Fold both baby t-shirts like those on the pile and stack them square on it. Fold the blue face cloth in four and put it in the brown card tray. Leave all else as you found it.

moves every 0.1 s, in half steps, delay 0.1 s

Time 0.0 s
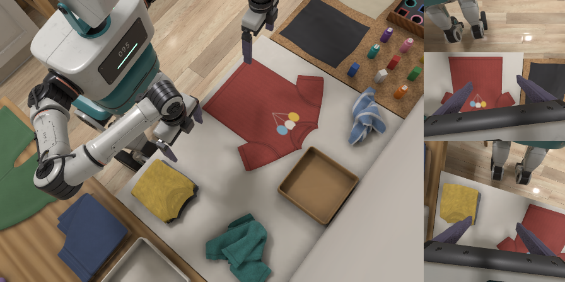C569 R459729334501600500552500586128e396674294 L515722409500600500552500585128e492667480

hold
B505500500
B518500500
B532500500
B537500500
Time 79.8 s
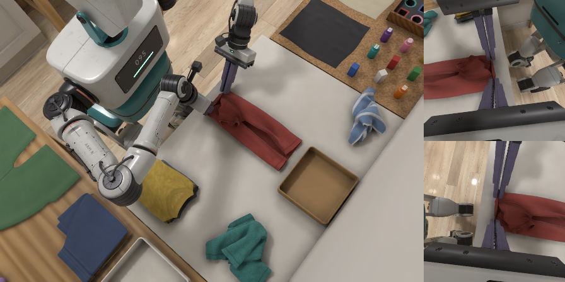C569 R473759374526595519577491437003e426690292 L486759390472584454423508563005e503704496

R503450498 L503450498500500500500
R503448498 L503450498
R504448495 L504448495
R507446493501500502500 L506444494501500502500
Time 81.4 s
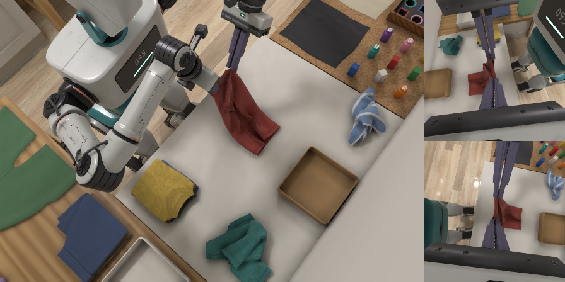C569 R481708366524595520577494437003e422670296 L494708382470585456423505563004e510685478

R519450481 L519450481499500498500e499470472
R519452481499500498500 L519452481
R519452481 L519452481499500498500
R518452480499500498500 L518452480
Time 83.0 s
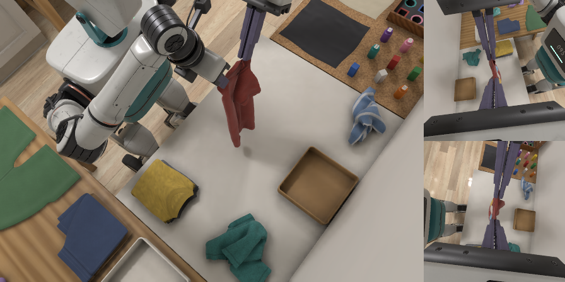C569 R490671348529594517577488437003e418653308 L503670364474584453423512563004e506663450

hold
hold
hold
hold
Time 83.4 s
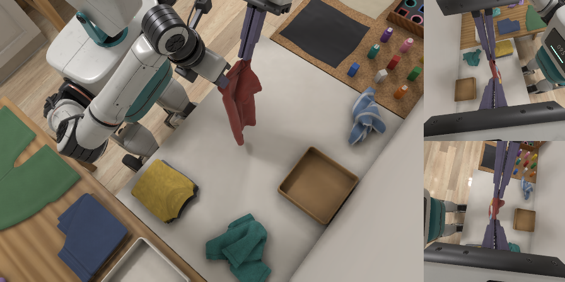C569 R490671348529594516577488437003e418653308 L503670364474584453423512563004e506663450

hold
hold
hold
hold
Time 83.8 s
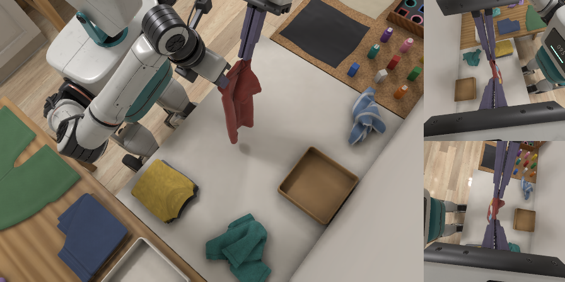C569 R490671348529594517577488437003e418653308 L503670364474584453423512563004e506663450

hold
hold
hold
hold
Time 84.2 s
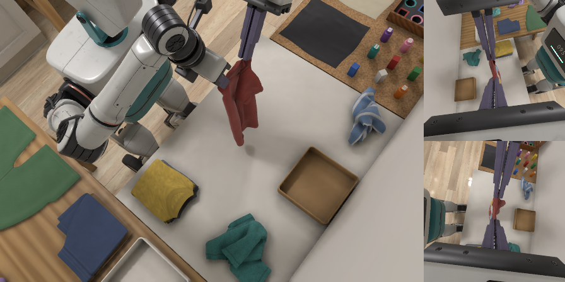C569 R490671348529594517577488437003e418653308 L503670364474584453423512563004e506663450

hold
hold
hold
hold
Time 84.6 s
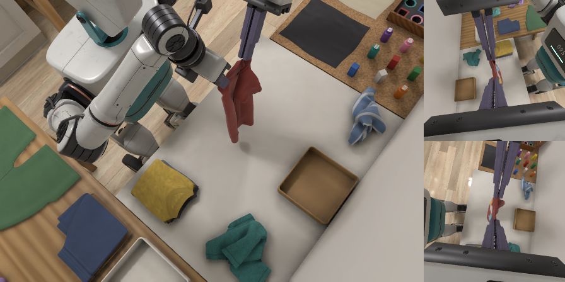C569 R490671348529594517577488437003e418653308 L503670364474584453423512563004e506663450

hold
hold
hold
hold
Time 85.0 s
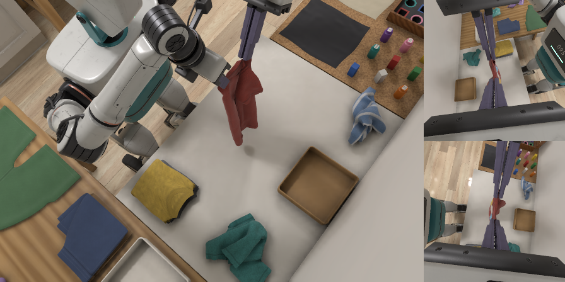C569 R490671348529594517577488437003e418653308 L503670364474584453423512563004e506663450

hold
hold
hold
hold
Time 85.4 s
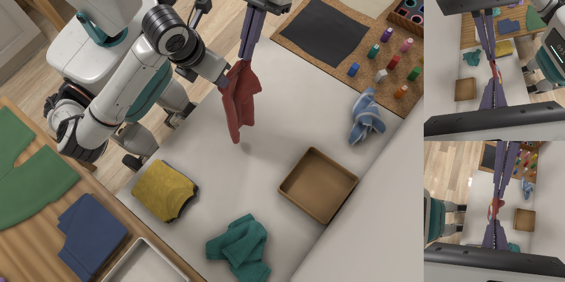C569 R490671348529594517577488437003e418653308 L503670364474584453423512563004e506663450

hold
hold
hold
hold
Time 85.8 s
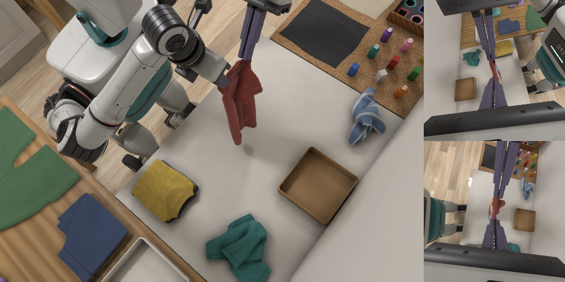C569 R490671348529594517577488437003e418653308 L503670364474584453423512563004e506663450

R488498484498500501500 L488498484498500501500
R476496465e473496479 L475498466
R471496457498498501500e464492475 L469498458497498499500
R471496457e465494477 L471496457
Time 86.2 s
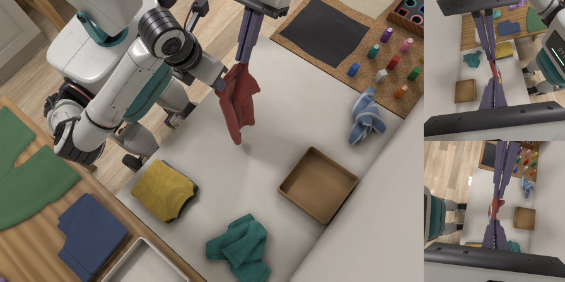C569 R487671344528595516577488437003e416653306 L500670360474584452423512563004e505663448

R471498461497500502500e467494481 L474496462497500502500
R473498460497500502500e466494483 L473496460497500502500
R473498460e468498482 L471498461
R472498459498500501500e470502481 L470498460497500499500
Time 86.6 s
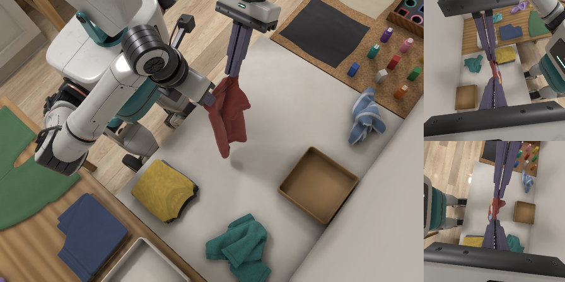C569 R481670335528595514577487438003e408651301 L494670351474583450423513562004e504661442

R472498459496500500500e469498484 L472498459
R470498460e466496486 L473498460497498502500
R470500460497500502500e468500487 L471498461
R473500460e473502486 L473500460
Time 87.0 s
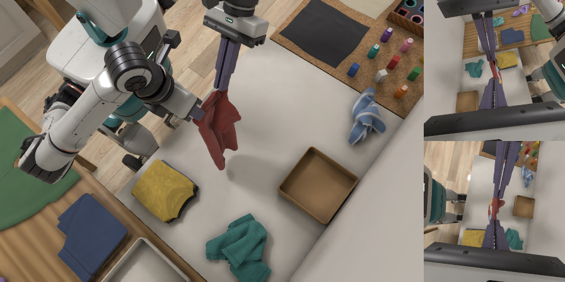C569 R475670326527595513577486438003e401651297 L488669342473582449422513562004e501660436

R472500459497498502500e469500488 L472500459497500499500
R471500457e465498489 L472500459496500500500
R471500457497500499500e467502488 L471500457496500500500
R470500455497500499500e465502489 L470500455496498500500
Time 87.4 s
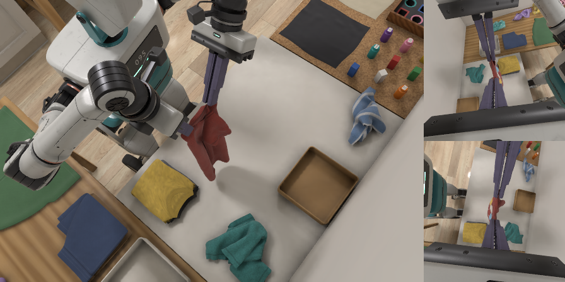C569 R469670317526596511578486439003e394651294 L481669333473581448422514561004e499658430

R469500453496500500500e464498492 L470500455
R470500455e469502491 L468500456497500499500
R471502457496500500500 L469502458496500500500
R471502457 L471502457
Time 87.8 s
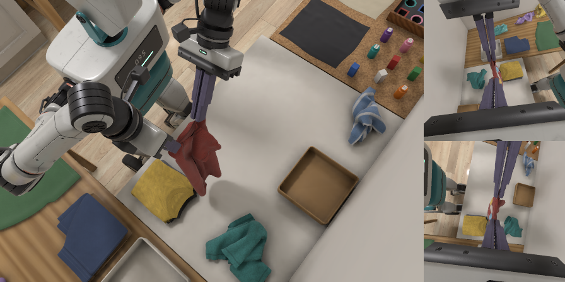C569 R462670307527596509578484439003e386652292 L474669323473580446422515561004e494657422

R473500460497500502500 L473500460497500499500
R474500462 L474500462497500499500
R477502467497500499500e474502495 L477500467496498500500
R477502470496500500500e469498500 L478502471
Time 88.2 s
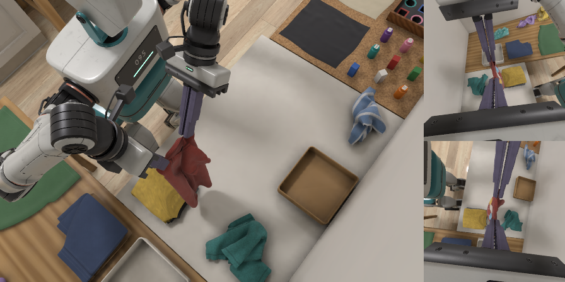C569 R456670298526596508578484440003e382654289 L468670314473579444422516560004e489657415

R477502474e478500499 L477500474497500499500
R481502477e483506496 L480502475
R483504476500498500500e486510492 L484504477
R484504477e486510492 L483504480
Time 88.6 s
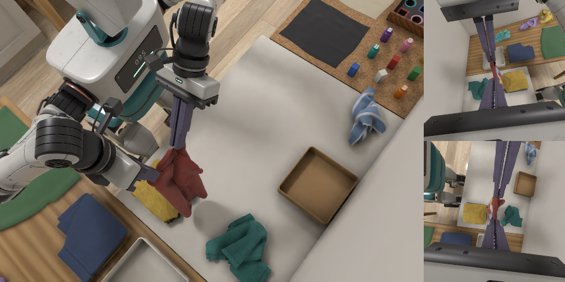C569 R452671293526596506578483440003e377654289 L464670309474578443422517560004e486657411

R484504482 L484504482
R484504482 L486504481500498500500
R487506482 L487506482
R488508484 L488506484
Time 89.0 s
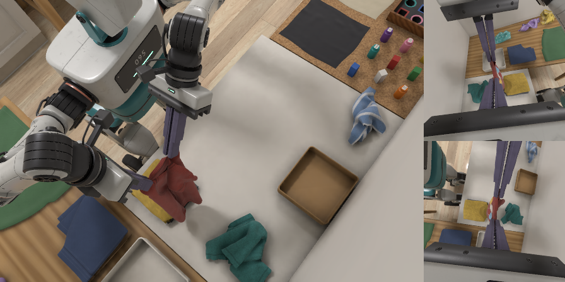C569 R448672288526596506579483441003e374656287 L460671304474578443421517559004e482657407

R490508487 L490508487
R491506489 L492508491
L494504494
hold
